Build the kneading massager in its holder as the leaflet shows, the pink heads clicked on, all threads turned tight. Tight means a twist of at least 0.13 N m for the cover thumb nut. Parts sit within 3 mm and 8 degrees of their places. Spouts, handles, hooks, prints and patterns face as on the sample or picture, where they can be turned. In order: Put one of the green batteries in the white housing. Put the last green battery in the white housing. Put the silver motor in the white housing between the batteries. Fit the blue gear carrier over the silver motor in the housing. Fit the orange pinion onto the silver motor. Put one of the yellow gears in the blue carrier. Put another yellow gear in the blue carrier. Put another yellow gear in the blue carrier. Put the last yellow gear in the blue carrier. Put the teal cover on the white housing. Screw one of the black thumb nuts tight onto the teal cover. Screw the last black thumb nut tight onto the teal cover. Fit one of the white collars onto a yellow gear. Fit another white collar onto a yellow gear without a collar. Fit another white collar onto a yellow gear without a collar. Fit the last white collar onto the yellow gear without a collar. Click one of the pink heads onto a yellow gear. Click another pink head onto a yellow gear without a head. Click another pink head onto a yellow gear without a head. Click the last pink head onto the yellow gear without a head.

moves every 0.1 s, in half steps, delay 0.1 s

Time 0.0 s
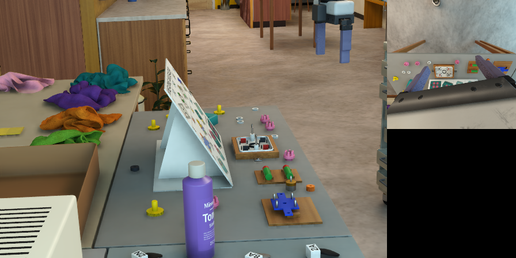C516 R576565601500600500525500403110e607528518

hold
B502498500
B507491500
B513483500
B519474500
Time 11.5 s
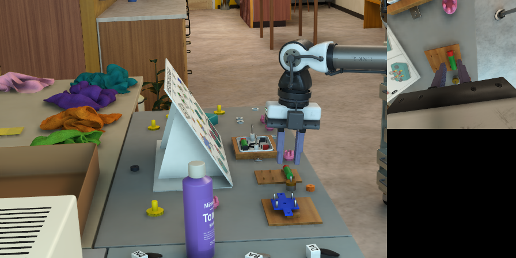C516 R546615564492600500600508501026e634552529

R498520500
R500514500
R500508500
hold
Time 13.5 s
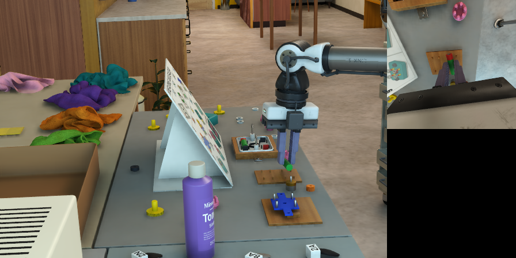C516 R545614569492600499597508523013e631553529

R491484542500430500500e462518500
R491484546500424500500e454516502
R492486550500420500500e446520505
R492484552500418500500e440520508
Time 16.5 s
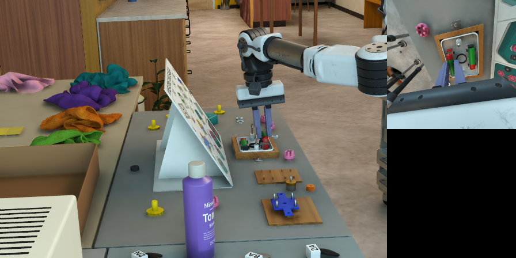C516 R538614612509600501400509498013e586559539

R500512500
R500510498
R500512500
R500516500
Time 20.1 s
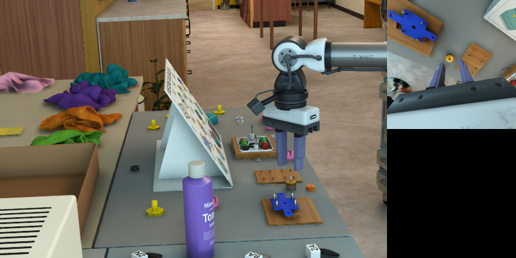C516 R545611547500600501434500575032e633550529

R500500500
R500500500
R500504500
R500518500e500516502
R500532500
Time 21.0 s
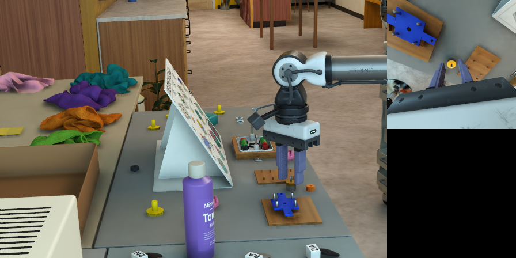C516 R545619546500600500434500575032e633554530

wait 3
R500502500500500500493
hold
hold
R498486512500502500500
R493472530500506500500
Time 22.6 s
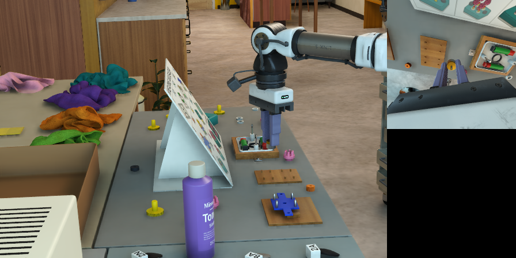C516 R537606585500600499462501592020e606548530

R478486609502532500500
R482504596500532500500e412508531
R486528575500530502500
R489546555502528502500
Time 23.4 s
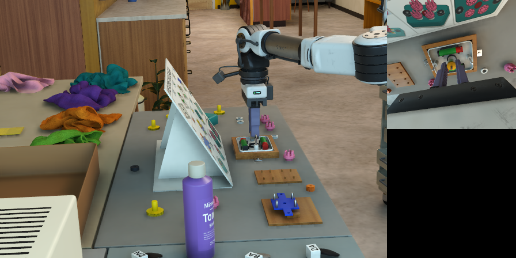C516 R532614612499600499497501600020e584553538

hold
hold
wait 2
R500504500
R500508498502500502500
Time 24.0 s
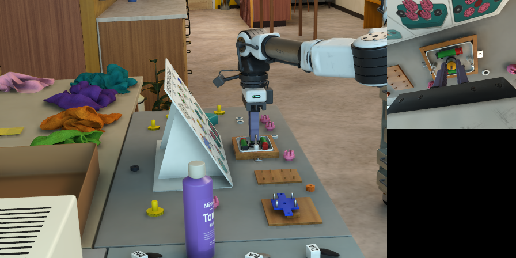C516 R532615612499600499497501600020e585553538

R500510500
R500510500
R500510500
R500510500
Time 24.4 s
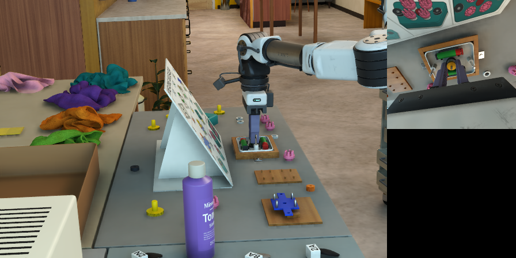C516 R532617612498600500498500600020e586555538

hold
hold
R500504500500500500510
hold
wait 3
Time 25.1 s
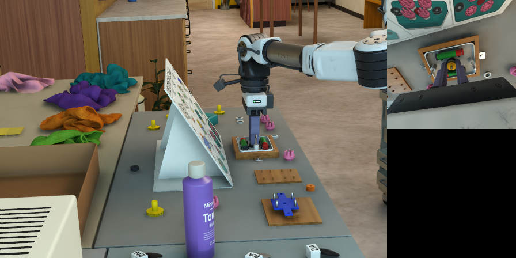C516 R532617611498600500497500600026e586555538

hold
R500496500
R500474500
R501450496500504500500
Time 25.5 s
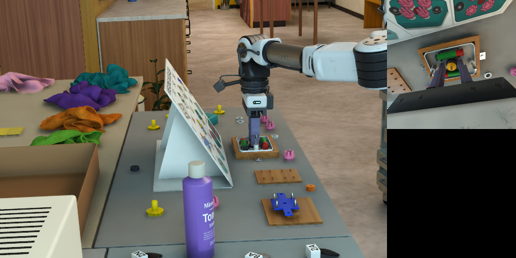C516 R532617611498600500497500600030e586554538

R502436475500516500500
R504438451500528498500
R505452420500544498500e566472469
R507472395500556500500
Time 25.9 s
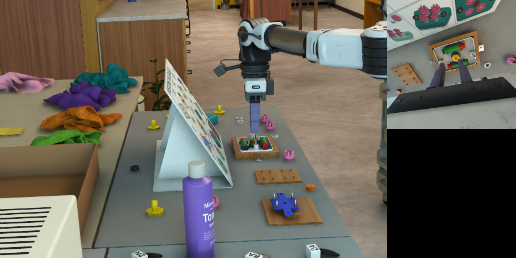C516 R532605605499600500511500599030e592547534

R510490375500564500500
R510502365500566498528
R510510363500568498500
R510512363498568500500
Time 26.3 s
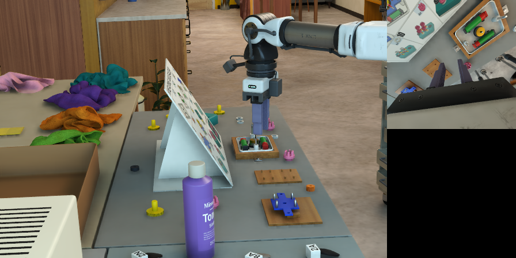C516 R534603579500600501553499585030e612544529

R510512363498568500500
R510512363498568500500e558498496
R510512363498568498500e542500499
R510512365498568498500
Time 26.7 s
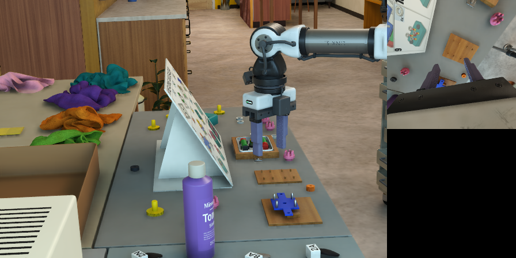C516 R536606551500600501586500551058e624544528

R509512371500564500500
R509518381500558500500
R505522410498544500500
R503524443498530500500
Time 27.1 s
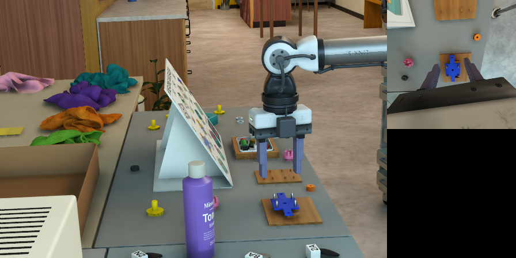C516 R538609525500600501599499511058e628544528

R502518475
R501506492
hold
hold
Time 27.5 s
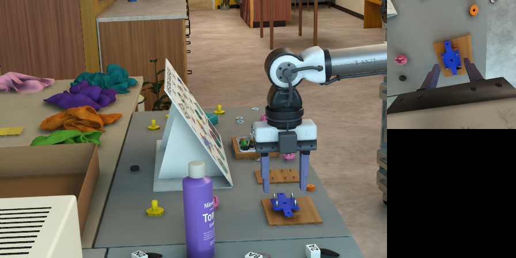C516 R538612520500600500600500502058e628545528

R498514500
R498528500498502500500
R500536500
R500530500
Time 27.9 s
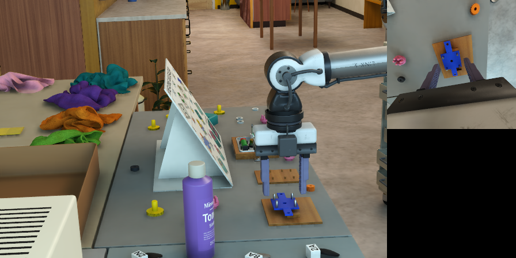C516 R538615520500600499600500501058e627547528

R500522500
R500512500
hold
hold
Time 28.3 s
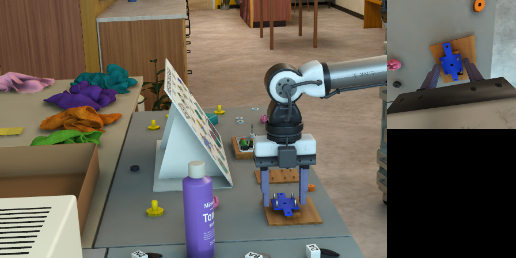C516 R538619520500600499600500501058e627548528

R500500500500500500483
hold
hold
hold
hold
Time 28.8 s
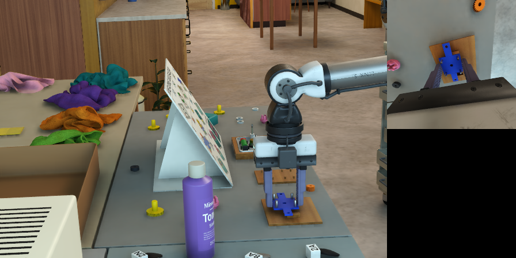C516 R538619520500600499600500501047e627548528

hold
R500500500500500500492
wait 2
R499486516
R496472537
R494468574e500494500
R491476607
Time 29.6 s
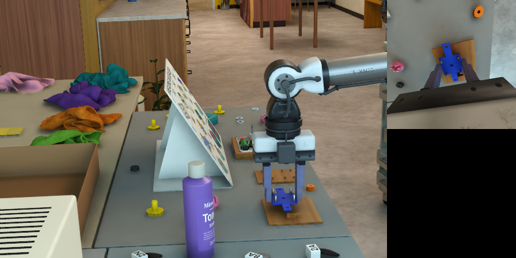C516 R537616525500600499600500501047e627546528

R491482629
R490482637
R491480641
R491480641
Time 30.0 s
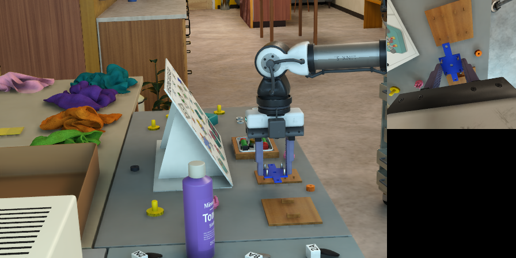C516 R536611551500600499600500501047e621545528

R491480639e436502505
R489480640e424508509
R489482640500500500500
R491482639
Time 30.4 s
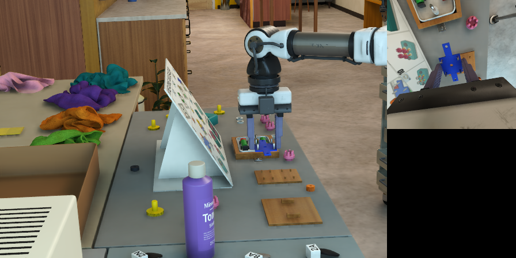C516 R534608577500600499600500501047e611545529

R492486635
R492490623
R493508592e426516531
R495522558
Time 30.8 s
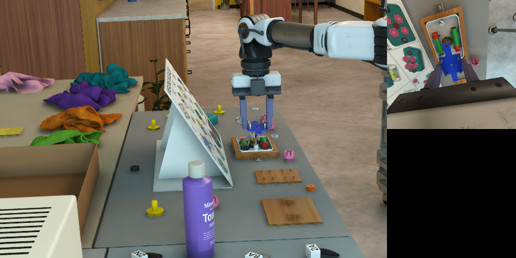C516 R532605606500600498600500501047e586545536

R498520527
hold
hold
R500500500
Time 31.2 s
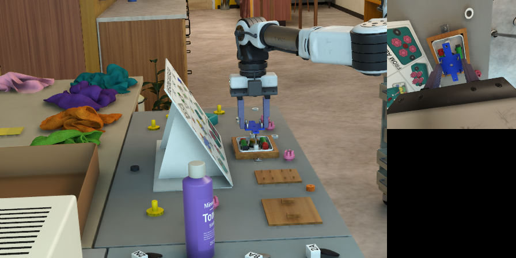C516 R532608612500600499600500501047e583548538

hold
R500504500
R500508500
R500512500
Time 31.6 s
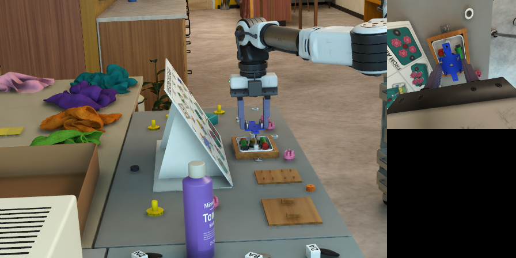C516 R532608612500600499600500501047e583548538

R500512500
R500514500
R498512500
R500510500
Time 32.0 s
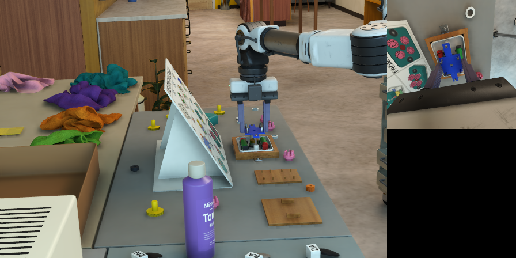C516 R532611612500600499600500501047e583549538

R500510500
R500510500
R500510498
R500510500
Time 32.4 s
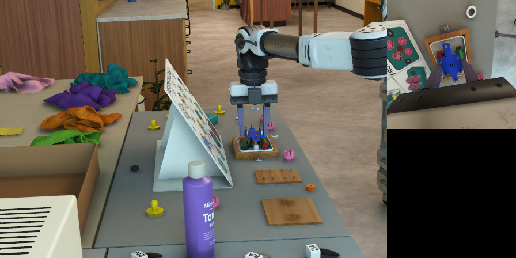C516 R532613612500600499600500501047e583550538

R500512500
R500512500
R500510500500500500510
hold
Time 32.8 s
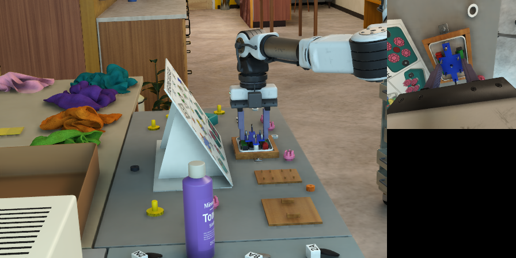C516 R532615612500600499600500501047e584551538

R500500500
hold
hold
hold
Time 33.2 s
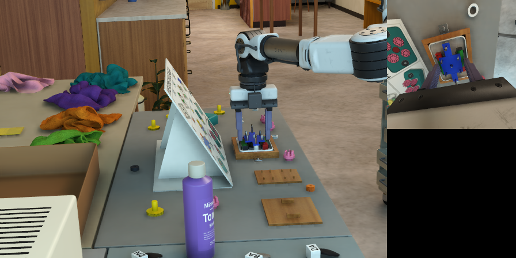C516 R532615612500600499600500501057e584551538

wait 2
R501476496
R504452485
R514444459
R523458431
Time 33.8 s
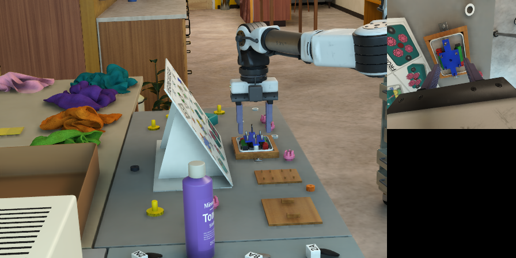C516 R533608608500600499600500501057e587547536

R534480399e607492460
R543500379500500500472
R545514367
R544520365
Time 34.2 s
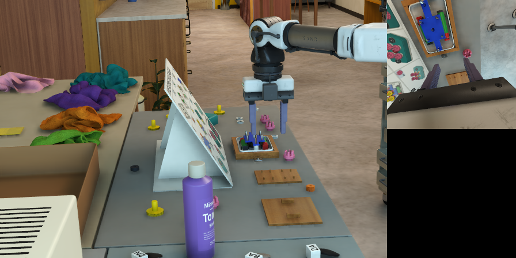C516 R541606585500600499600500501050e611545529

R546524365
R547524367502500500500e614506503
R543524371
R539524382
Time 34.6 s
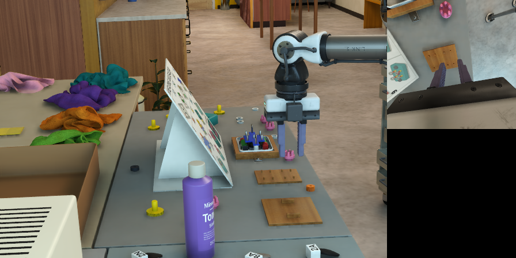C516 R550611558500600501600500501029e636546529

R530528412
R521528442
R510520472
hold
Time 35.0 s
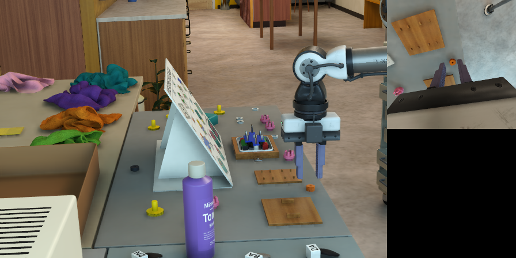C516 R554616545500600500600500501029e643546530

hold
hold
R500510502
R500520502
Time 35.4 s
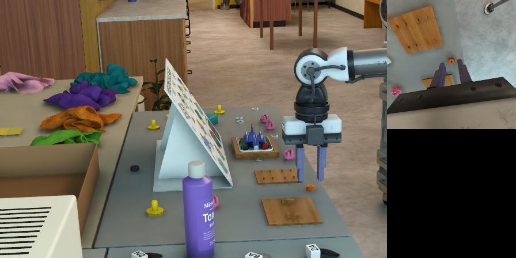C516 R555616544500600500600500501029e643546530

R500524502
R498520500
R500514500
R500508500
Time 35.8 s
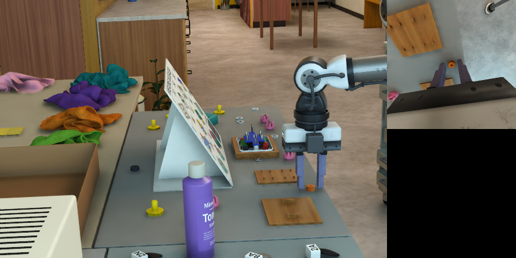C516 R555621545500600500600500501029e643549531

hold
hold
R500500500500500498479
hold
hold
